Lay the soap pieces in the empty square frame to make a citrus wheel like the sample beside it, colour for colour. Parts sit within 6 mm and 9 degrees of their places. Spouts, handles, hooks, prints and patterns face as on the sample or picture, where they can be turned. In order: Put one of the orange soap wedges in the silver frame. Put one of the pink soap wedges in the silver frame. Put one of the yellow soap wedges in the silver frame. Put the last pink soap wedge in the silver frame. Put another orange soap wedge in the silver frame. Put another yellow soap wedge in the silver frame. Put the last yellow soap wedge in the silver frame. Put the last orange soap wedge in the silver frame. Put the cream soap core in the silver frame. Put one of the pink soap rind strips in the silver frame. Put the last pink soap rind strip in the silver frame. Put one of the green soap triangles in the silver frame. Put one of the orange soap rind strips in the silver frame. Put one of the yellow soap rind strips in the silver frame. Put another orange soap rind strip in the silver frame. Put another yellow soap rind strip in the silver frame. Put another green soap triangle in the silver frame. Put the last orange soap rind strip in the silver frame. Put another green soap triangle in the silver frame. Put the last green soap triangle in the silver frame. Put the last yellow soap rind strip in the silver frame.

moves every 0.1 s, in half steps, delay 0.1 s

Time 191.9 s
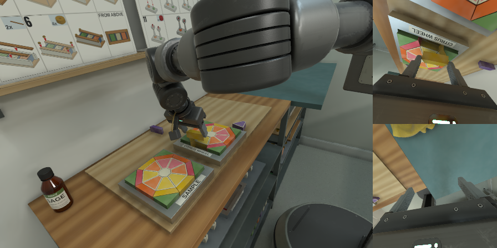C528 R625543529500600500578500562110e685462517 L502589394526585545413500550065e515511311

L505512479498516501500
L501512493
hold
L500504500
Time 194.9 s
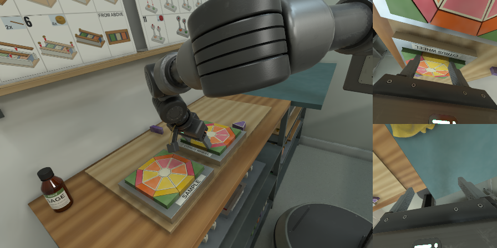C528 R625543529500600500578500562110e685462517 L504597390532585542421499561070e515513312

L500494500
L500484500
L507472505496500502500
L519466519492500506500
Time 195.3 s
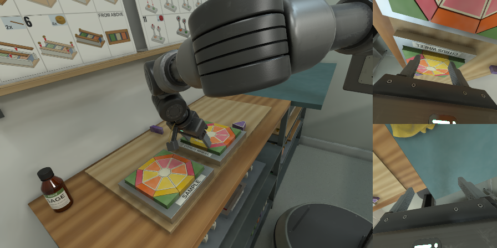C528 R625543529500600500578500562110e685462517 L504594390532585542421499561070e515512312

L529462534484500513520
L540452547479500516500e479468547
L546444555475500517500e471454567
L548442558476500519500
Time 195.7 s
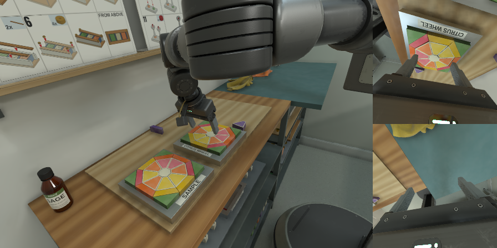C528 R625543529500600500578500562110e685462517 L511585397524592532421500561088e513509316

L550442557474502520500
L549440556473502518500
L546444555475500517500e492414628
L545448553477500516500e508398624
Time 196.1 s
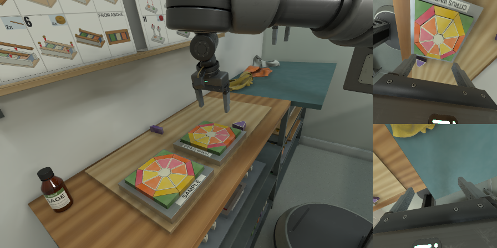C528 R625543529500600500578500562110e685462517 L520574408512598516421500562090e507497337

L538454543481500515500e521406611
L529466530485500510500
L518480518492500506500
hold
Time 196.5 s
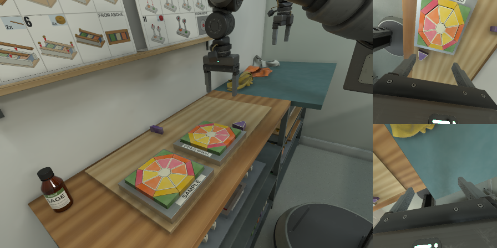C528 R625543530500600500578500562110e685462517 L528565417501600501421500561090e510479360

hold
L499500498
hold
hold
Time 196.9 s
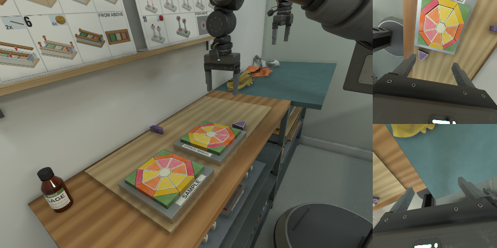C528 R625543529500600500578500562110e685462517 L528564418500600500421500561090e510477362

hold
hold
hold
hold
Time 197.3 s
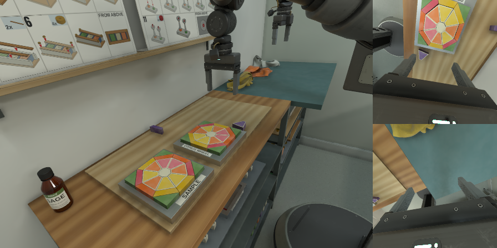C528 R625543529500600500578500562110e685462517 L528564418500600500421500562090e510477362

hold
hold
hold
hold
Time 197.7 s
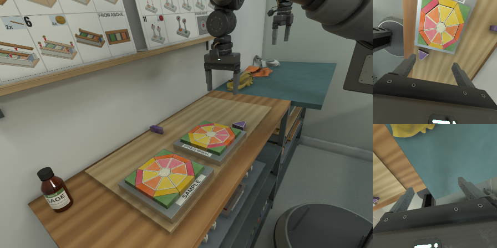C528 R625543530500600500578500562110e685462517 L529564418500600500421500562090e510478362

hold
hold
hold
hold
